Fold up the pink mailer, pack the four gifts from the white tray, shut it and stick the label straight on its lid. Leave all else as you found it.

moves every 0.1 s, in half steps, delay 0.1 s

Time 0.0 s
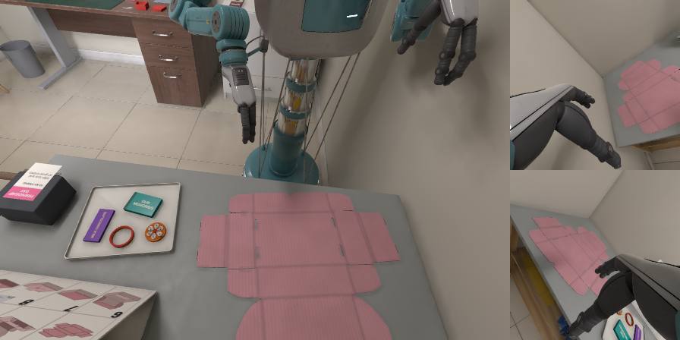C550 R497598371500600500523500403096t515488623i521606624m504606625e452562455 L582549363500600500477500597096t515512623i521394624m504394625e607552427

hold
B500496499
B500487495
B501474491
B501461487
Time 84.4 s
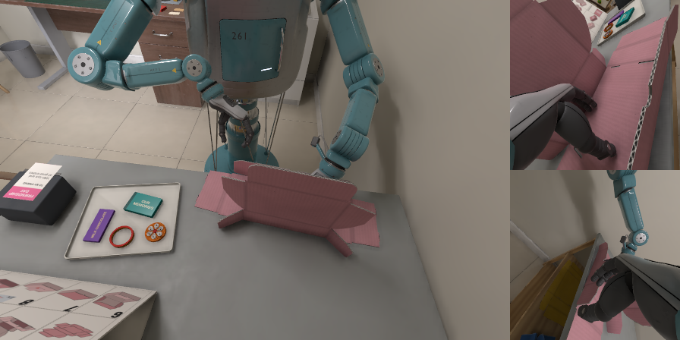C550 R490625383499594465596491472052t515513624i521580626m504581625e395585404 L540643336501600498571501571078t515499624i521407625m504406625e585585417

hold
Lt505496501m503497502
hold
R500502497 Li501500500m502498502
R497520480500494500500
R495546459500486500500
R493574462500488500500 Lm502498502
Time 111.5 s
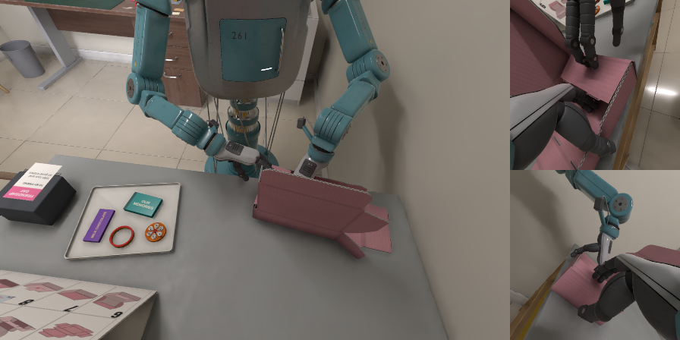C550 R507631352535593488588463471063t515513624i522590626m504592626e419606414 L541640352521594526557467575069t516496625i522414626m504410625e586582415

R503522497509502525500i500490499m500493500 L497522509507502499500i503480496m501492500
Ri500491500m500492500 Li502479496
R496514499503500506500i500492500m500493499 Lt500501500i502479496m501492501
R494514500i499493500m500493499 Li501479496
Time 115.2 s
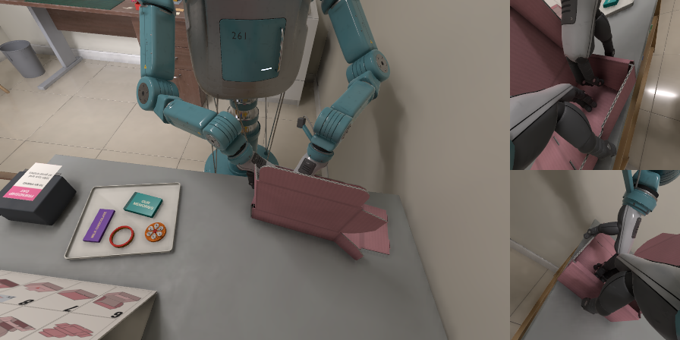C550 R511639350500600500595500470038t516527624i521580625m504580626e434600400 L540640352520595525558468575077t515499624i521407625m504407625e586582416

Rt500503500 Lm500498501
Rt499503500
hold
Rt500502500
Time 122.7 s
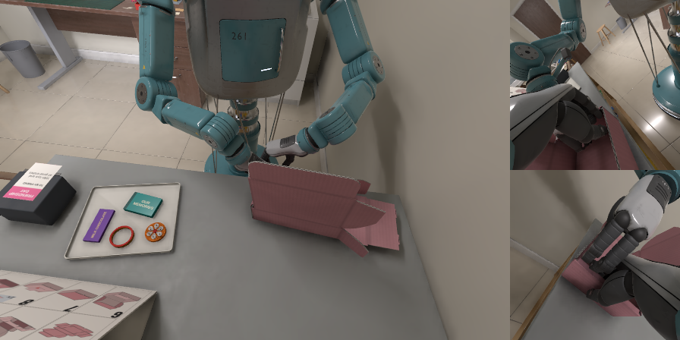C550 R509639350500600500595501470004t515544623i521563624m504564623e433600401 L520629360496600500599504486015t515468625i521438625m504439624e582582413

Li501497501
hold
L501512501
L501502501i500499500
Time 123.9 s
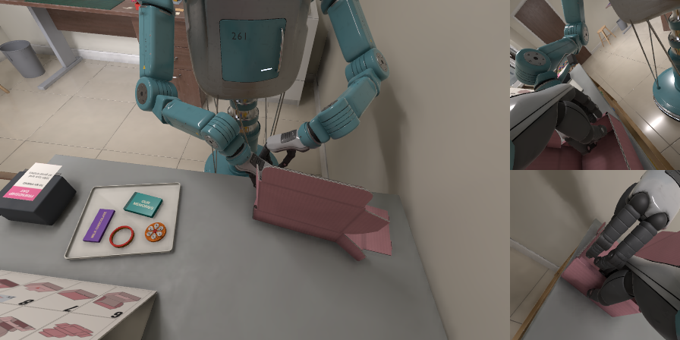C550 R510639350500600500595500470004t514545623i521564625m504565623e433600401 L520624360496600500599504487016t515468624i521438625m504437626e583580412

L497506500
L493510499
L494512500
L497510500
L499510501
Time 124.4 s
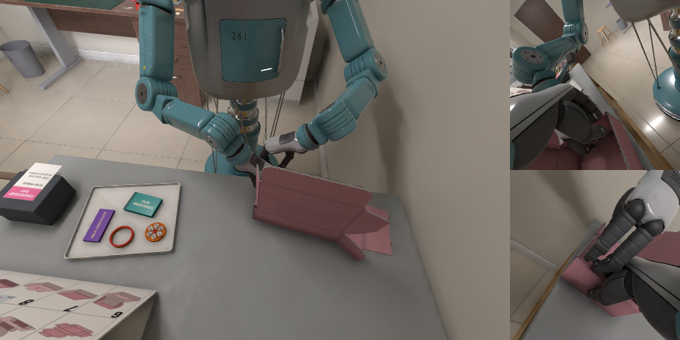C550 R510639350500600500595500470004t514545623i521564625m504565623e433600401 L519626360496600500599504486015t515468624i521438625m504438625e582580412

L500514500
L500516500
Rt502519492i500489496m500490495 L503520500i499498501
L503524500
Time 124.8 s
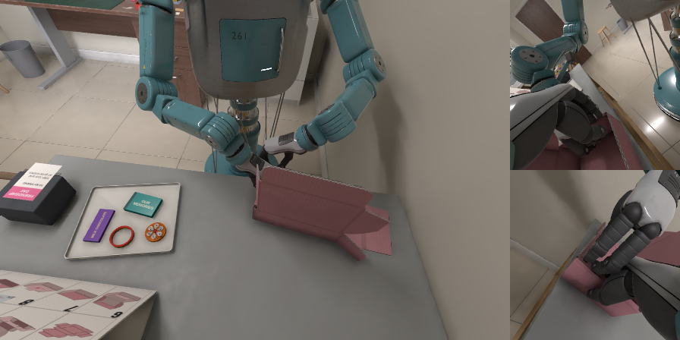C550 R510639350500600500595500470004t514545623i521564625m504565623e433600401 L519626360495600500599505486014t515468624i521440624m504439625e582581412

L504528499i499497502m500498501
L504528499i500496502
Li500494503m500496502
hold
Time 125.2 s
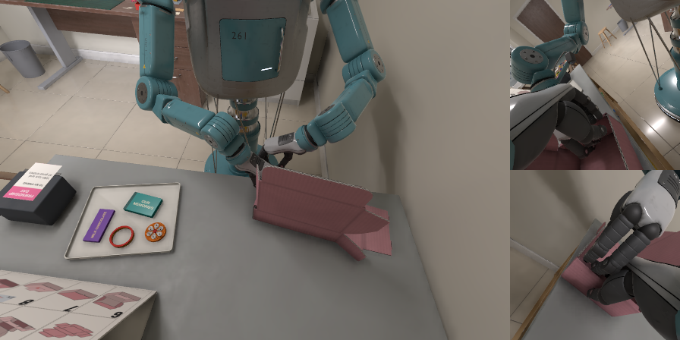C550 R510639350500600500595500470004t514546623i521564625m503565623e433600401 L518626360494600501599506486012t515468624i521442624m504440624e581581412

Li500493503
Li500492503m500495502
Li500491503
Rt503515493i500490497m501491496 Li499490502
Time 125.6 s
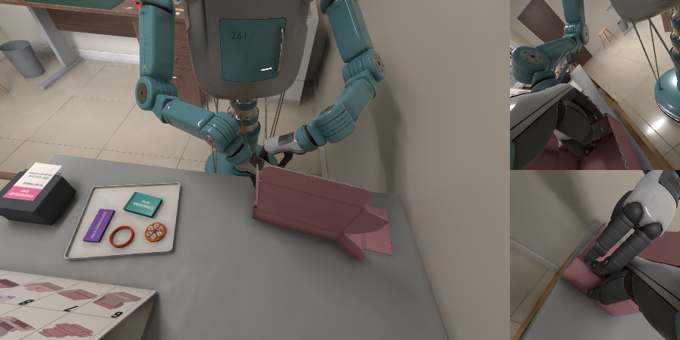C550 R510639350499600500595501470004t514546623i521564625m503565623e433600401 L518626360494600501599506486013t515468624i521441625m504439625e581581412

Rt502512495i500493498m501493498 Lm500495502
Rt502510496i500495498m501495498 Li499490502
R500502500t501508497i500497499m500496499 Li500491502m499495502
R500504500t501507498i500497499m500497499 Li500497501
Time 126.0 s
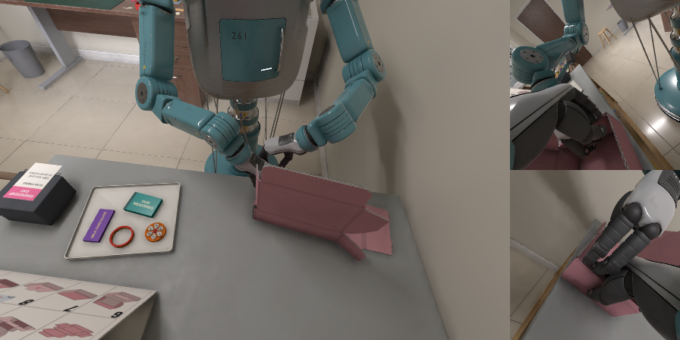C550 R510639350500600500595500469005t515545623i521565625m504565623e433600401 L519627360494600500599506486016t515468624i520435626m505440624e581581412

R500506500t501506498i500498499 Lm499492505
Rt501505498m500497499 Li501503499
R501506499t501504498 Li501504499m499491506
Ri500498500 Li501505499m499490506
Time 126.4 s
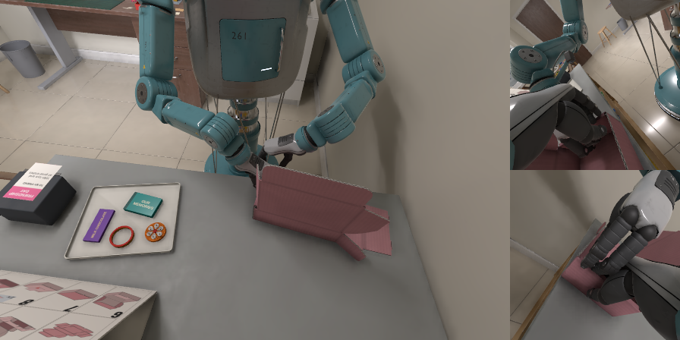C550 R510640350500600500595500470006t515545623i522566624m504566624e433600401 L518627360494600500599506486016t515468624i521432627m504441623e582581413

Rm500498500 L506522500i500505499m499489507
Li500505499m499488507
Rt501504499i500499500 Li500506499m499487507
Li500505499m499486507
Rt502507498i500497499m501497499 L506520500m498485507
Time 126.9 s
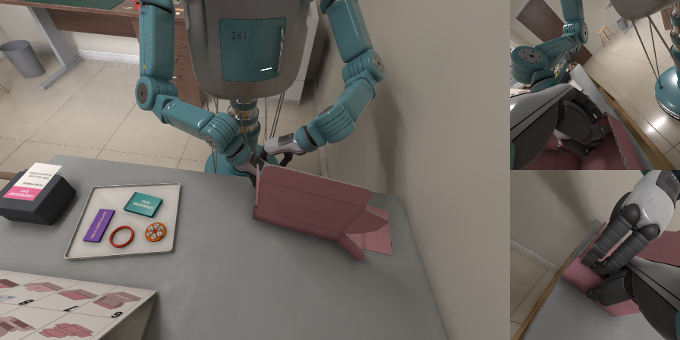C550 R510640350500600500595500470006t515545623i522566625m504566624e433600401 L518627360494600499599506486014t515468624i522436626m504442624e582581413

Rt503515494i499492498m501495498 L506498500i499505498m498484507
Rt504522490i499487496m501492497 L508476500501496496500m498483506
Rt504523489 L525466497501484496500i499506498
L548466494501470496500i500499500m501499499
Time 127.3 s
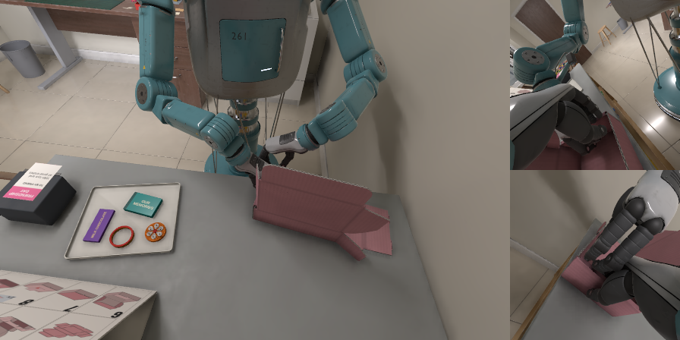C550 R510640349500600500595500470004t515546623i521564624m504565624e433600401 L520625360495600500599505488018t515468624i521440625m503431629e583581413

R500502500m500492497 L559470494501462496500i500498501m501509496
R497498500500498500500t503521490 L552474498501460496500i500497501m501511496
R487498496500490500500 L538480504501460496500
R477498489500484500500 L526486508501460499500
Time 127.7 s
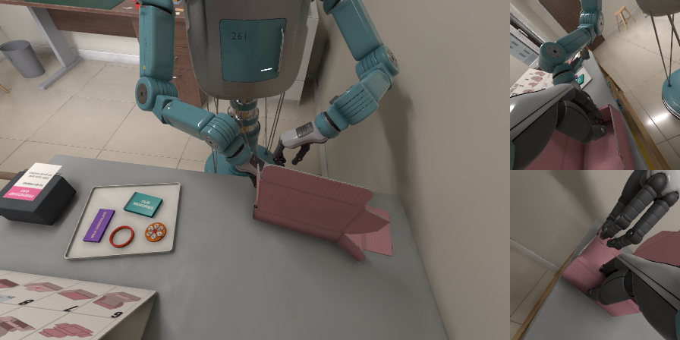C550 R510640350500600500595500470004t515546623i521565625m504565624e433600401 L530618359499600500599501512017t515468624i521439625m504434627e593579418

R470498485500480500500 L516492513501460499500
R470498485500480500500 L509494517501460499500
R472500486500480500500 L502494518500460500500
R474500486500478500500 L499496521500460500500
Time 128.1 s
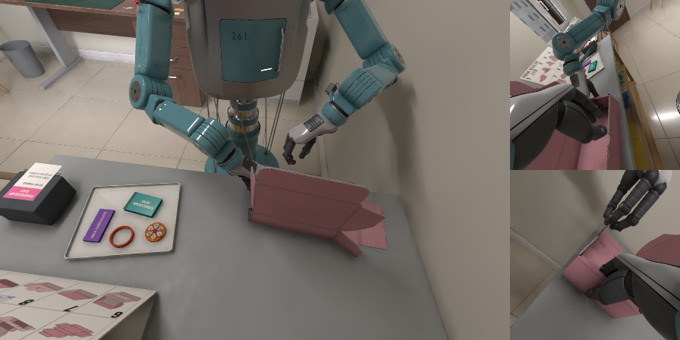C550 R504639347500600500599500483004t515546623i521565625m504565624e430598398 L534616361500600501591500541016t515468624i521438625m504437626e600580424

R473500485500478500500 L495498523500460500500
R473500485500480500500 L492500523500460500500
R474500486500480500500 L490500524500460500500
R476500488500480500500 L490500524500460500500
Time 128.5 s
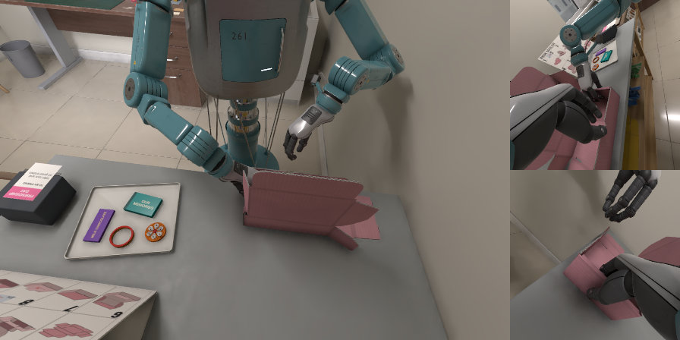C550 R499639344500600500600500498004t516546623i521565625m504565624e428595395 L533615366500600500576500565016t515468624i521438625m504437626e602583429

R477500486500478500500 L489502526500460500500
R477500486500478500500 L488502524500460500500
R477500486500480500500 L488500524500460500500
R477502486500480500500 L489500526500460500500
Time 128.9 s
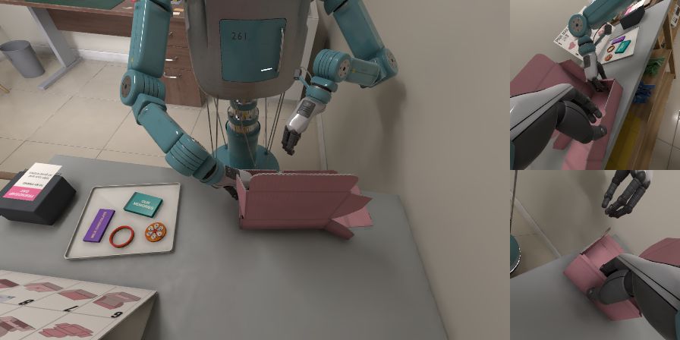C550 R494639341500600500599500514004t516546623i521565625m504565624e429591391 L531615371500600500553500585016t515468624i521438625m504437626e601588432

R480500486500480500500 L488502527500460500500e477520500
R481500487501478501500 L488502524500464500500
R481500485499478501500 L493500516501476499500
R481500485499480501500t501520491m500492497
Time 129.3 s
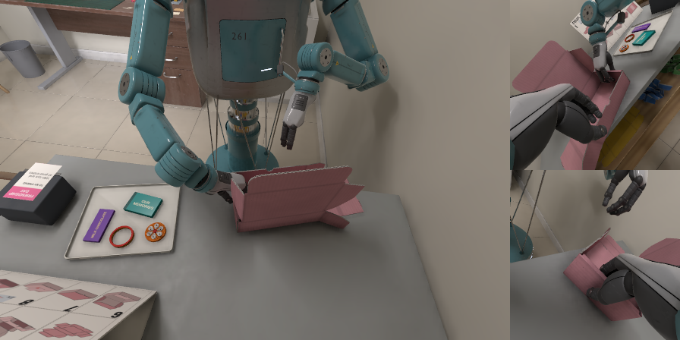C550 R489639338500600500596499529004t516546623i521565625m504565624e430588388 L528615376500600500527501596016t515468624i521438625m504437626e596592433

R481502487500480500500
R484502487500480500500
R491500492
hold
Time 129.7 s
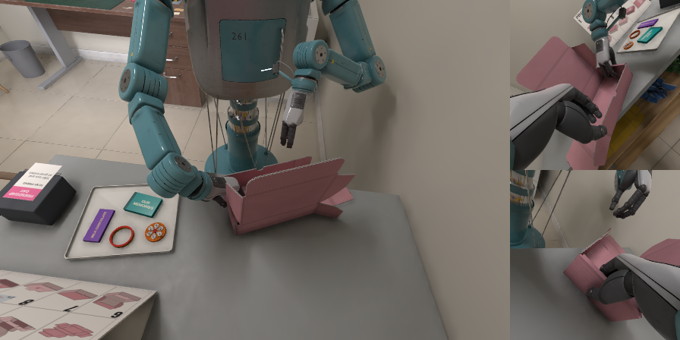C550 R486639335501600500590499543004t516546623i521565625m504564624e434583384 L528615377500600500523500597016t515468624i521438625m504437626e595593432

hold
hold
hold
R499502501500498500500
Ri500487496m500492496 B501496501
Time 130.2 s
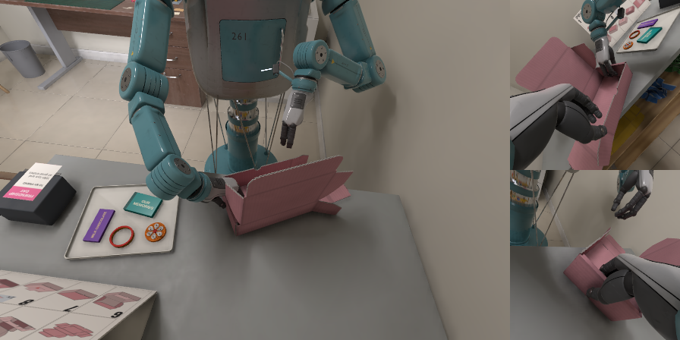C550 R485639335500600500590500544004t516546623i521565625m504564624e435583383 L528615377500600500524500597016t515468624i521438625m504437626e595593432

R500500500 B505484504
B510469507
B513459510
L497500497500500500500 B514457510
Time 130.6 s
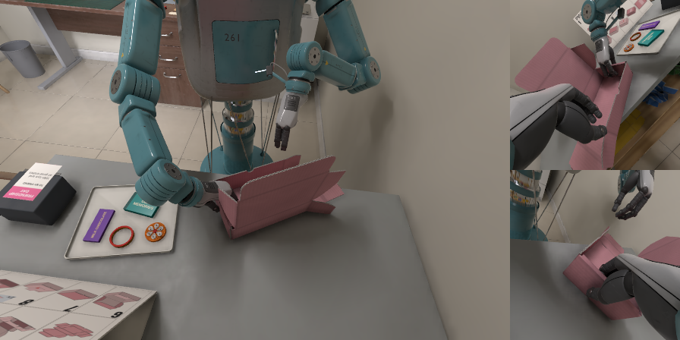C550 R479639330500600500589500546004t516546623i522565625m504565623e430582379 L522615373500600500522500598016t515468624i521438625m504437626e589593430

B512463509
B507476506
hold
L503500503
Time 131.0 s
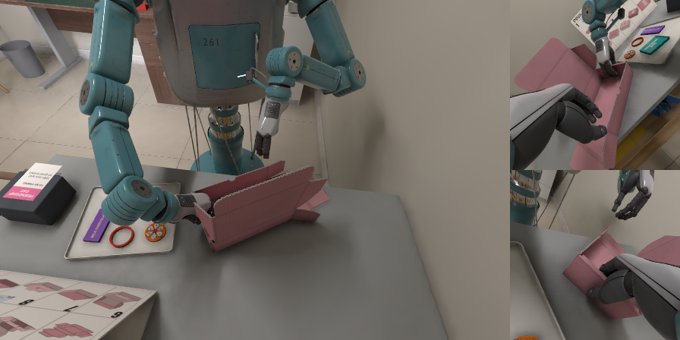C550 R470640322501600500588499548004t516546623i522565625m504565623e418582369 L511615366500600500520500598016t515468624i521438625m504437626e576593424

hold
hold
Rt501519491m501491496
hold
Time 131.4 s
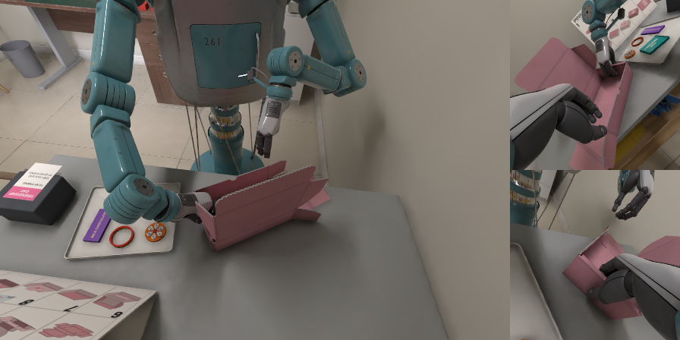C550 R470640323500600500588500548004t516546624i522565625m504565623e418582369 L512615367500600500520500598016t515468624i521438625m504437626e576593425

hold
Rt500512495i499492498m500494498 Lt500505500i500495500m500496499
Rt500502500i500499500m500499500 Lt500510500i500490500m500490499
Rt500499500i500501500m500501500 Lt500515500i500485500m500487500
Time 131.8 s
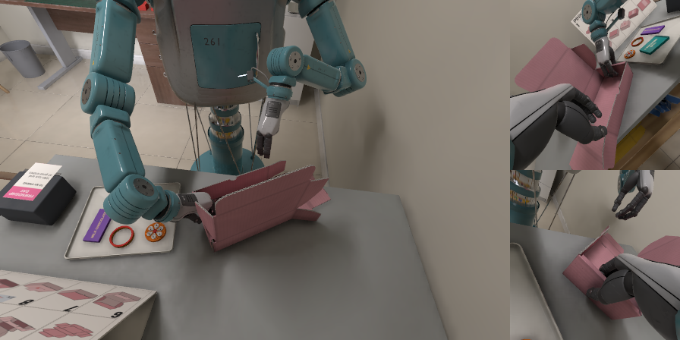C550 R470639323500600500588500548004t516546624i522565625m504565623e418582369 L512615367500600500520500598020t515471624i521435625m504435625e576593425

Rt500499500i500501500m500502500 Lt500514500i500486500m500486500
Rt500499500i500502500m500502500
Rt500498500i500502500m500502500
Rt500488500i500508500m500508501 Li500499500
